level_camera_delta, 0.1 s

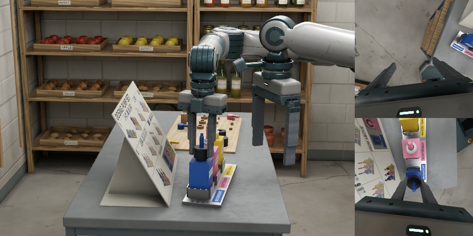R 69 537 1561, 0 100 0, 90 0 -43, 42. L 214 425 1249, 0 100 0, -36 0 93, 128. Base. Camera 679, 0 27 96, 100 0 0

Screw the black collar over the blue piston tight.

R501500500500572500490 L500500500500500500500 B500500500
